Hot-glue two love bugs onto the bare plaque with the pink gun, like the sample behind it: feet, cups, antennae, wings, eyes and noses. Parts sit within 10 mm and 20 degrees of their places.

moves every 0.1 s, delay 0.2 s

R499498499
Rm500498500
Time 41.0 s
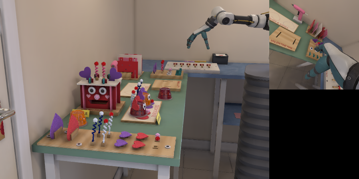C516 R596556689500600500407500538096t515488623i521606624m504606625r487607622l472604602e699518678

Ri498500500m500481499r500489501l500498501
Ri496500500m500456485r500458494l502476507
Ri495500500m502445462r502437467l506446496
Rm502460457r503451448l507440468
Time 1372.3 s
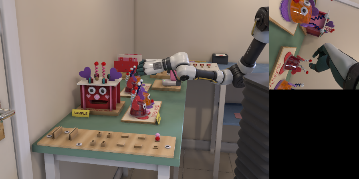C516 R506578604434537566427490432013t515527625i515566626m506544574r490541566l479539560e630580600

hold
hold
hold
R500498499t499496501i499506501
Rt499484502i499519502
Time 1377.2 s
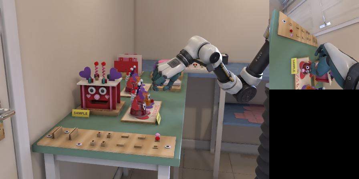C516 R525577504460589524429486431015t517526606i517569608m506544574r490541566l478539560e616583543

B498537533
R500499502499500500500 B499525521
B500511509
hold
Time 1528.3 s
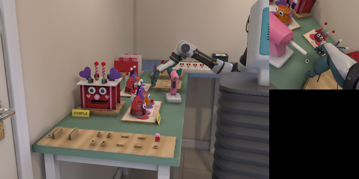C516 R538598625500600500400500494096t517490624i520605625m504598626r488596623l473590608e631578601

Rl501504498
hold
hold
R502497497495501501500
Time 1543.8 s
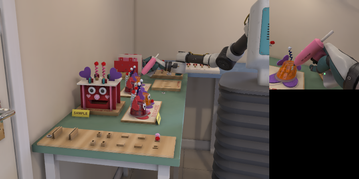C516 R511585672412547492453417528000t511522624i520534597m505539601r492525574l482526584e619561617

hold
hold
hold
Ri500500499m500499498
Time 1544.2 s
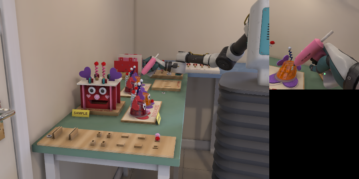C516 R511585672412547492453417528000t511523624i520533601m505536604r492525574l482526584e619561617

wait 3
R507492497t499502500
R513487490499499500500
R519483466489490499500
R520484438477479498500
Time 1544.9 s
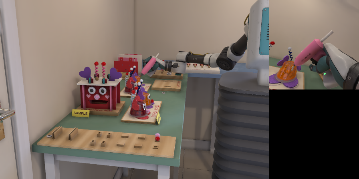C516 R513584671412547492453417528000t512522624i520533600m505535602r492525574l482526584e623562618

R521486413467469494500
R523491398462464490500
R529497387460461484500
R539504378458459478500
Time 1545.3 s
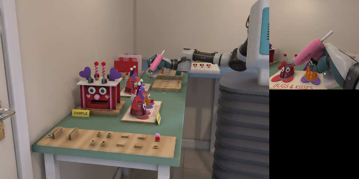C516 R520579646422543455440429537000t512522624i520533600m505535602r492525574l482526584e635563618

R546514379459458473500
R549526387462459470500
R539530416472468475500
R522525455485482485500
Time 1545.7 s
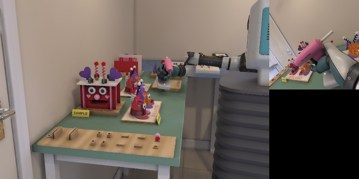C516 R539583595475515404405476520000t512522624i520533600m505535602r492525574l481526584e647570609

R507516486
hold
hold
hold
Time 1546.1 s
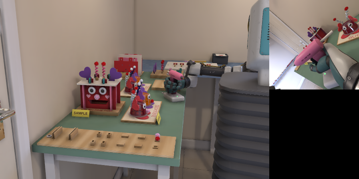C516 R545590583492504400401490508000t512522624i520533600m505535602r492525574l482526584e646576602

hold
Rr500500497l502499498
Rt500501500r500500499l501500499
Rt500499500i500501500m500501500r500501500l500501500
Rt500497500i500503501m500503501r499503501l499502501
Rt499495500i501504503m500505502l499502501
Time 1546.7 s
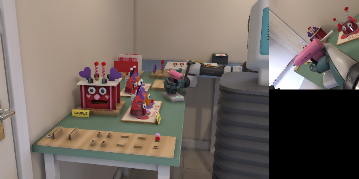C516 R545590584492504400401490507000t512522624i520533600m505535602r492525575l481526584e646576602

Rt501481500i502526519m499529516r497528532l497530522
R500500502t501472499i501540523m499540518r495557543l496558525
R501497520t503477498i501536517m499542516r498559535l496550518
R503494540t502494499i500529506r499533512
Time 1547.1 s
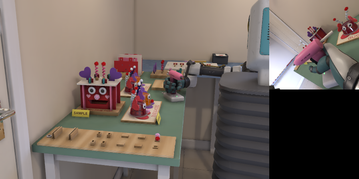C516 R545590584492505400401491507027t512509625i521549614m505553613r489539598l478544601e646576602

R504492555t502506500i500519502m500516503r500515502l498513497
R504491554l498510497
R503493536i500506500m500505501r500505500
R501495514500499500500r500503500l499505498
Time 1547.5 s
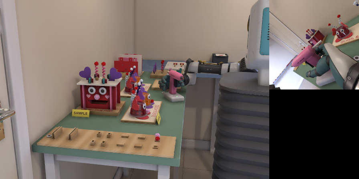C516 R546588599492505400401490507075t515499624i521588625m504589624r488589621l474587610e642570610

hold
Ri500501500
hold
Ri500501500
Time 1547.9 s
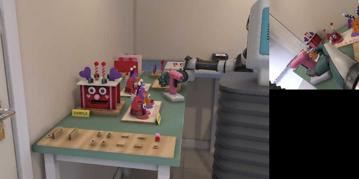C516 R547587606493504400401491507076t515501624i521592625m504592625r488592622l473591609e640569612

Rt500497500i498504500m500488499r500493499l499502499
R500499499t500492500i496509500m500468484r500468490l501484502
Rt500489500i495511499m502456461r502451467l505456490
Rt500491499i496508498m502468455r503460451l507449464
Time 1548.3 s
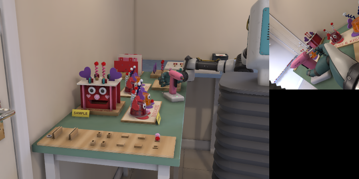C516 R547587605493504400401491507076t515499624i520595625m504584624r488587621l473590609e640569612

Rm502486469r502481461l504471452
Rl501493466
Rm500499495
Rm500500498r500500498l501499497
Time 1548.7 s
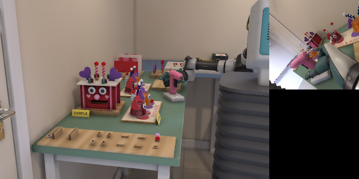C516 R547587605493504400401491507070t515488623i515602625m506544577r490540572l479538568e640569612

R499500501506500500500t500511501i500489500r500501496l500501497
R496503504516499499500l500501497
R493506508528497498500t500512500i500490498
R490509511537496497500t500510496i500489487
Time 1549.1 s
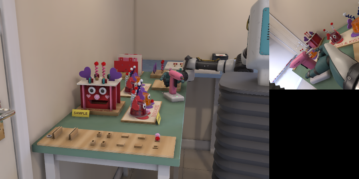C516 R546588606493512401401490506056t515497624i515592626m506544574r490540567l479539560e640568612

R489511513543495497500t500512489i500488483
R489513514546496498500t501512484i501490486
R490514514547496499500t501510487i501491494
R491515514548498499500t501512492i501492498
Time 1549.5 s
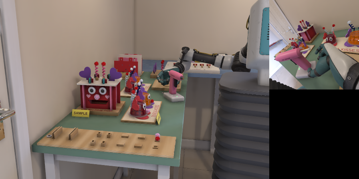C516 R543594611499554416400493496036t515510617i515579611m506544574r490540566l479539560e638566614

R492515513546499499500t500506497i501496498m500500499r500500499l500500499
R494516512544501500500t500503499i500497500m500500499r501500500l501500500
R496515510538501500500t500501500m500499500r501500500
R498515508533502501500i500499501m500500501r500500501l500500501
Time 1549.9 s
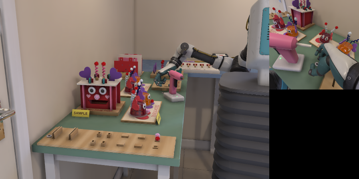C516 R540601618502592461400498491021t516522607i517571607m506544574r490540566l478539559e635571610

R500515505523502500500t500502500i500499500r499500500
R501515502513501500500t501508498i502492497m500500498r499500498l500500499
R501513500t501501500i500501500m500500499r500500499l501500500
R501510499i499502500m500500501
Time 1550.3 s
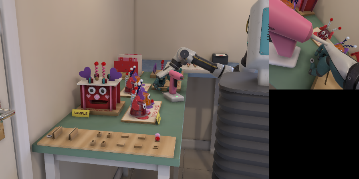C516 R539607623500600499400500493018t516523607i517569608m506544575r490540566l479539560e632581597

R500505499t500497501m500500501r500500501
R500502499
hold
Ri500501501
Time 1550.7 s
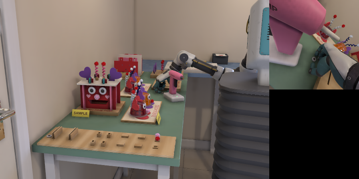C516 R539611623500600501400500493017t517524607i517569607m506543574r490540566l479539560e632582594

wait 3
Rt500512500i501489501
R500500500
Ri501492500
Rt501498499i500500499r500500499l500500499
Rt501500498i500499498m500500497r500500497l500500498
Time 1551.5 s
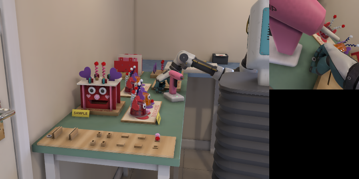C516 R538611623500600501400500493005t517532607i518561608m506543574r490540566l479539560e632582594

Rl500500497
Rt500502499i500497499m500500497r500500497
R500499499t500503499m500500497r500500497l500500498
R500495499m500500497r500501498l500501498
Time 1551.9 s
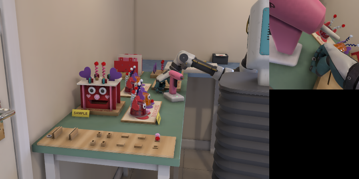C516 R539611624500600501400500493005t518532606i518561607m506543572r490540564l479539558e632582594

R500489499498502499500i501497499r500501498
R499483503491512496500t500503499i501496499m500501498l500501498
R499479507483524493500t500504499i501495499m500501498r500501498
R498479511475536489500t500505498m500501498l500501498
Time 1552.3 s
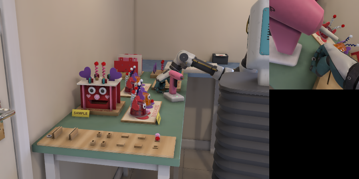C516 R539610624501600499400501495005t518533606i518561607m506543568r490541561l478540555e631581596

R497479514469544486500t500506497i500494497m500500497r500501498l500501498
R496480517466550485500t501507497i501493497m500500497r500501498
R494480518465553485500t500507497r500501498l500500498
R492480519465555486500
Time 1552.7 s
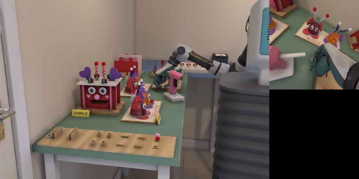C516 R538603626507595469406517531005t518532606i518560608m506544566r490541559l478541553e627578601

R490481519465555487500
R488484520464554487500m500501499r499501499
R486487520464554487500
R483489521462554487500
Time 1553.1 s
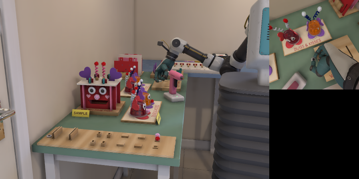C516 R534595632486571431451556567005t517532607i518560608m506544564r490542557l478541551e621571609

R481492521462553488500
R478495522461553488500
R476499521460552488500
R475504520459551488500
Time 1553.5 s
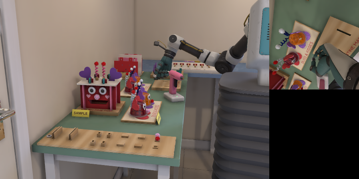C516 R526590640443540428506589545005t517532607i518560608m506545563r489543556l478541551e616565613

R475510519459549488500
R477514515463543488500
R479515511469536490500
R485510505481522494500
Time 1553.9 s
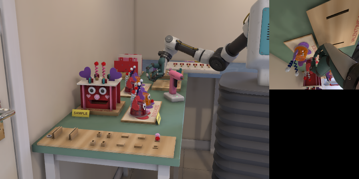C516 R514592651408521468531591472005t517532607i518560608m506545563r489543556l478541551e606560613

R490505501
R495500499
hold
hold
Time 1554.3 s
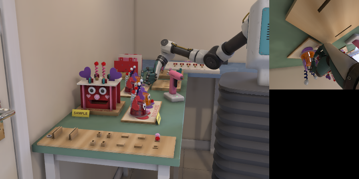C516 R509596654404523487526579445005t517532607i518560608m506545563r489543556l478541551e602559612

hold
R501499498500501500500t501506497i501495497l501501500
R499500498t501505498
R498500498t501504498i501496498m500499501l501500501
R497499498i500497498m500499502r500499501
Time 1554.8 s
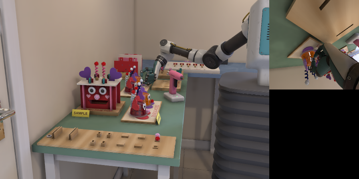C516 R508597654403523488526579445005t517532607i518560608m506545563r489543556l478542551e601559612

Rt500503498r500499502l500499502
Ri500497499m500500502
R499498498t500503499m500500502r500499502l501499502
Rm500500503
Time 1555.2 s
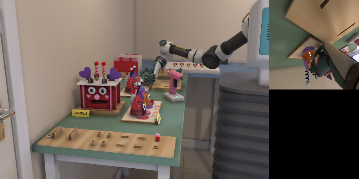C516 R507597654403523488526579445005t518532606i518560608m506544565r490542558l478541552e600559612

Rr500499502
Rl500500501
hold
Rt500502499i500498499m500499501
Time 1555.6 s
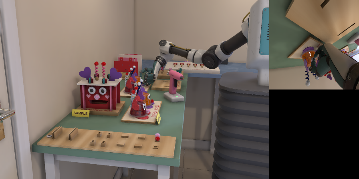C516 R507597654403523488526579445005t517532607i518560608m506544567r490541560l479540554e600558612

Rl501500501
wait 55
R501498498
hold
R502498499
hold
hold
hold
hold
hold
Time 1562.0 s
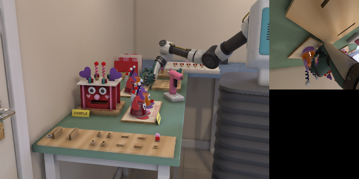C516 R507597654403523488526579445005t517532607i518560608m506543568r490541561l479540555e600559612

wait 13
Rt500501499i500499499
Rt500501500i500499500
Rt500498500i500502500
Rt500496500i500504500
Rt500495501i499505500
Rt500497500i499504500m500500503r500500502l500500502
Rm500500504l500499502
Rm500500504r500500502l500499503
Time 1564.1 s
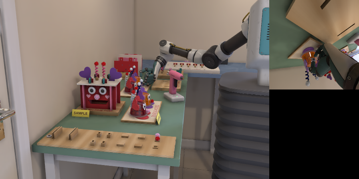C516 R507597654403523488526579445010t517529607i518564608m506543569r490541561l479540555e600559612

R501498498m500500503r500500502
Rr500500502
Rr500500502l501500501
hold
Rr500499501
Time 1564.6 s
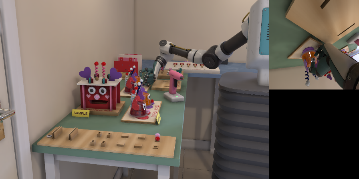C516 R507597654403523488526579445012t517528607i517566608m506543574r490541565l479539559e600559612

R501497499
R509492499
R518486500
R528475502
R532466502
R528463502500499501500
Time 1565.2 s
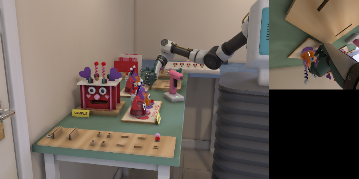C516 R511595655403523488526579445012t517528607i517566608m506543574r490540566l479539559e608560614

R520469500
R510479499
hold
hold
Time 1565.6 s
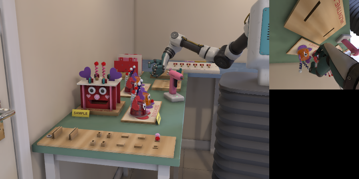C516 R520583656403523488526579445012t517528607i517566608m506543574r490540566l479539559e619558619

hold
R510486503507496500500t499491500i499509499
R521473506515492500500t498485507i498519510
R531456509524486501500t499480515i498528518
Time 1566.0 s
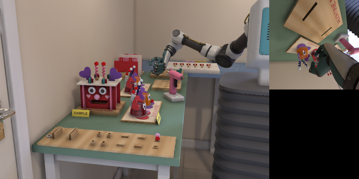C516 R521582656403523487526579445012t517528607i517566608m506543574r490540566l479539559e619558619

R533447507530482501500t499472515i499528513
R526438505534480503500t502475508
R516434503535480506500t501485502i501508499
R501432503534482510500t499495499
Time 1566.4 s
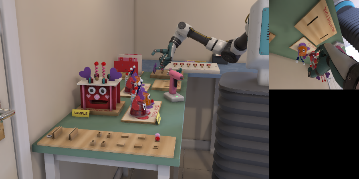C516 R530568659406526479531591472051t516504622i515597625m506543574r490540566l479539559e629552625

R490433505533484513500t498498500
R481439504532484515500
R478450502530485514500
R481469498524487509500
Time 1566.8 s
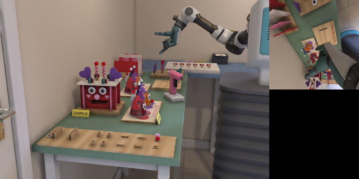C516 R533544660409528469522595522071t516488623i516605624m506543574r490540566l479539559e633542630

R487485496517490504500
R494496496509494501500
R498498498
hold
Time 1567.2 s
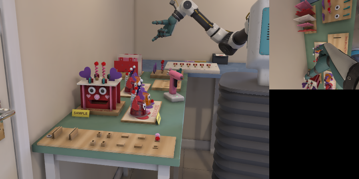C516 R526531660412528461502583556071t515488623i516605624m506543574r490540566l479539559e624544628

hold
hold
hold
B500503505
B501507515
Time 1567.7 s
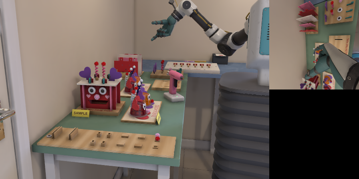C516 R526531660412528461501582557071t515488623i516605624m506543574r490540566l479539559e623544628

B502513527
B503519538
B504525548
B504529558
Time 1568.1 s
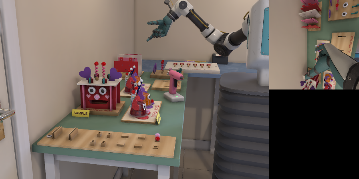C516 R517531652414528456498583556071t515488623i516605624m506543574r490540566l479539559e618544626

B504533566
B504536572
B505539578
B505540581
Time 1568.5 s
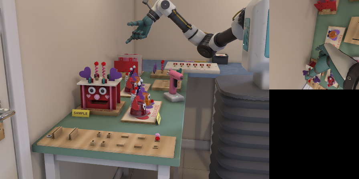C516 R488531621423528443489583555071t515488623i516605624m506543574r490540566l479539559e594544614

B504542584
B504542585
B504542584
B505540580
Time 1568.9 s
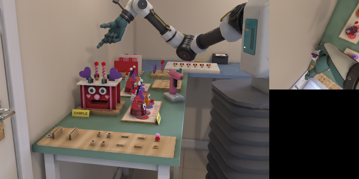C516 R458531572439528426477583551071t515488623i516605624m506543574r490540566l479539559e564544590

B504538576
B504535571
B504531563
B504527555
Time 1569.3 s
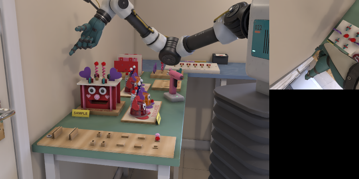C516 R441531513459529413465582544071t515488623i516605624m506543574r490540566l479539559e537544553

B503523546
B502518536
B502512524
B501506512
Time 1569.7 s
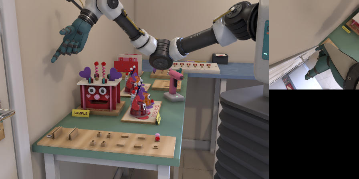C516 R438531482470528409459582539071t515488623i516605624m506543574r490540566l479539559e528544536

hold
hold
hold
hold
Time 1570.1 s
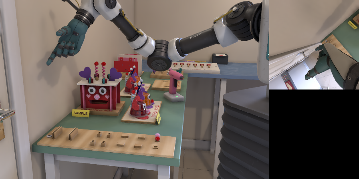C516 R438531474473528408458583538071t515488623i516605624m506543574r490540566l479539559e526544528

hold
hold
hold
hold
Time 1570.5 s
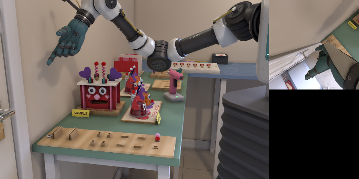C516 R438531474473528408458582538071t515488623i516605624m506543574r490540566l479539559e525544528

hold
hold
hold
hold
R501508499505494502500
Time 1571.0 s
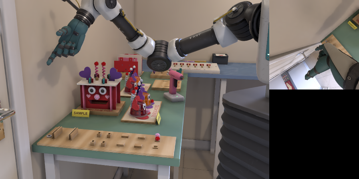C516 R438531474473528408458583538071t515488623i516605624m506543574r490540566l479539559e525544528

R501521501510488503500
R500536502516480505500
R500545503520475506500
R500550502523472507500
